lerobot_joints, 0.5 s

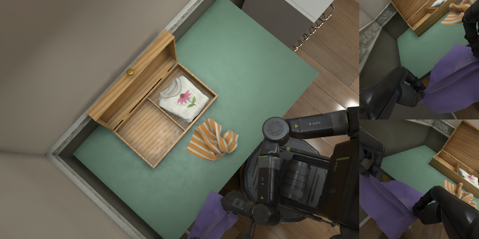R joints 75 -19 -85 85 33 -103 110, 388 236 824, -3 20 -98, 97 -21 -7, 0, tips 16 41 124, 25 47 125, 6 49 125, -10 43 56, -22 42 51. L joints 67 85 -68 107 84 -49 1, 456 407 825, -6 2 -100, -93 37 6, 0, tips 15 -37 124, 24 -48 125, 6 -48 124, -10 -43 56, -22 -41 51. Torso joints 211. Base. Camera 628 150 2115, 5 -15 -99, -94 -33 0
{"right_j1.pos": 75.3, "right_j2.pos": -19.4, "right_j3.pos": -84.7, "right_j4.pos": 84.6, "right_j5.pos": 33.0, "right_j6.pos": -102.6, "right_j7.pos": 110.2, "right_grip.pos": 0, "right_thumb_x.pos": 15.6, "right_thumb_y.pos": 40.8, "right_thumb_z.pos": 123.9, "right_index_x.pos": 24.8, "right_index_y.pos": 47.3, "right_index_z.pos": 124.8, "right_middle_x.pos": 5.9, "right_middle_y.pos": 48.7, "right_middle_z.pos": 124.5, "right_ring_x.pos": -9.8, "right_ring_y.pos": 42.7, "right_ring_z.pos": 56.0, "right_little_x.pos": -21.9, "right_little_y.pos": 41.6, "right_little_z.pos": 51.1, "left_j1.pos": 66.6, "left_j2.pos": 84.8, "left_j3.pos": -68.0, "left_j4.pos": 107.5, "left_j5.pos": 84.3, "left_j6.pos": -49.4, "left_j7.pos": 0.8, "left_grip.pos": 0, "left_thumb_x.pos": 15.1, "left_thumb_y.pos": -36.7, "left_thumb_z.pos": 124.1, "left_index_x.pos": 24.2, "left_index_y.pos": -47.6, "left_index_z.pos": 124.8, "left_middle_x.pos": 6.5, "left_middle_y.pos": -47.5, "left_middle_z.pos": 124.5, "left_ring_x.pos": -9.8, "left_ring_y.pos": -42.9, "left_ring_z.pos": 55.6, "left_little_x.pos": -21.8, "left_little_y.pos": -41.5, "left_little_z.pos": 51.0, "t1.pos": 211.2, "forward.pos": 0.0, "left.pos": 0.0, "turn_left.pos": 0.0}

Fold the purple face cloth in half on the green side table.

{"right_j1.pos": 75.3, "right_j2.pos": -19.3, "right_j3.pos": -84.7, "right_j4.pos": 84.7, "right_j5.pos": 33.0, "right_j6.pos": -102.5, "right_j7.pos": 110.1, "right_grip.pos": 0, "right_thumb_x.pos": 19.8, "right_thumb_y.pos": 74.4, "right_thumb_z.pos": 105.4, "right_index_x.pos": 17.2, "right_index_y.pos": 30.4, "right_index_z.pos": 116.8, "right_middle_x.pos": 4.4, "right_middle_y.pos": 33.1, "right_middle_z.pos": 115.1, "right_ring_x.pos": -9.9, "right_ring_y.pos": 42.5, "right_ring_z.pos": 56.2, "right_little_x.pos": -21.6, "right_little_y.pos": 41.6, "right_little_z.pos": 51.2, "left_j1.pos": 66.6, "left_j2.pos": 84.8, "left_j3.pos": -67.9, "left_j4.pos": 107.2, "left_j5.pos": 84.5, "left_j6.pos": -49.7, "left_j7.pos": 0.5, "left_grip.pos": 0, "left_thumb_x.pos": 19.9, "left_thumb_y.pos": -71.6, "left_thumb_z.pos": 105.9, "left_index_x.pos": 17.3, "left_index_y.pos": -30.5, "left_index_z.pos": 115.7, "left_middle_x.pos": 4.3, "left_middle_y.pos": -32.6, "left_middle_z.pos": 114.8, "left_ring_x.pos": -10.7, "left_ring_y.pos": -42.6, "left_ring_z.pos": 55.7, "left_little_x.pos": -21.4, "left_little_y.pos": -41.3, "left_little_z.pos": 51.4, "t1.pos": 211.3, "forward.pos": 0.1, "left.pos": 0.0, "turn_left.pos": 0.0}
